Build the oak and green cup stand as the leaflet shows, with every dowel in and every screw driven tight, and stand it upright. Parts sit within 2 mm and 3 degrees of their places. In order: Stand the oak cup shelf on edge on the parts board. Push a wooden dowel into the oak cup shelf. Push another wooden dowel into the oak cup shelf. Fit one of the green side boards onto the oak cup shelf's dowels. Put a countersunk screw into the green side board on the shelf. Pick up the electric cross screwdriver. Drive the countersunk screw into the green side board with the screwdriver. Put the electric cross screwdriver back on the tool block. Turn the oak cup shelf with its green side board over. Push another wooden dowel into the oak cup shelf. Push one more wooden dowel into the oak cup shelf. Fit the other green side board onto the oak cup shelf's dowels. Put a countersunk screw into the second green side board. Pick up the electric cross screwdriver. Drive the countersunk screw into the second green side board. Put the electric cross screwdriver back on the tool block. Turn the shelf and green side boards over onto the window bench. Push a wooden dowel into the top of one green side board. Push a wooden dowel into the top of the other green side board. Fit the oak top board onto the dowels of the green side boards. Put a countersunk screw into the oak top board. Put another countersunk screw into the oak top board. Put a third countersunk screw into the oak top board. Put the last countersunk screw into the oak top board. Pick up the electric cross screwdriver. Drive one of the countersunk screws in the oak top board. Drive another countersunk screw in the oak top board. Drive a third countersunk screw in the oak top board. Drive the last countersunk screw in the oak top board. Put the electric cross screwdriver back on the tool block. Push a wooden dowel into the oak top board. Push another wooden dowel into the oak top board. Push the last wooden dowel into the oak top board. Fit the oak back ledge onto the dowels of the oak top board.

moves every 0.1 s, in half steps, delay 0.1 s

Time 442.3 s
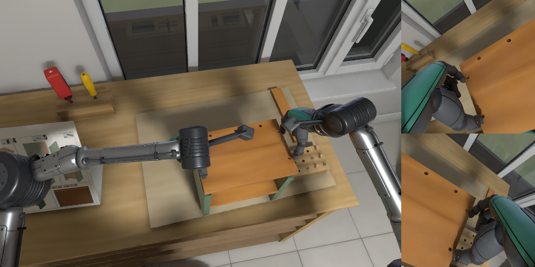C560 R558655335496598481480518596044t515506624i515588625m506543574r490540566l479539559e598636250 L502656321512598484528482406046t515492625i511407624m506457572r490459564l479461558e418616293

hold
Ri508493501 L516496498
R482500495 L516498498
R482502495
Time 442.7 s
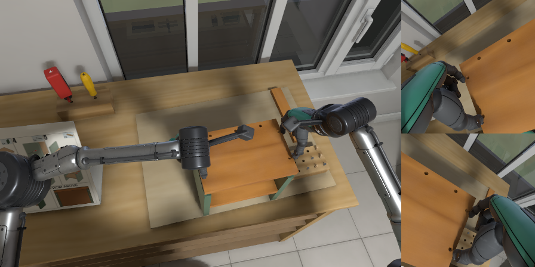C560 R558655335496598481480518596044t515506624i514588626m506543574r490540566l479539559e598636250 L502656321512598484528482406046t515492625i511407624m506457572r490459564l479461558e418616293

Ri509493500 L514498497
hold
hold
L516498498501508496500
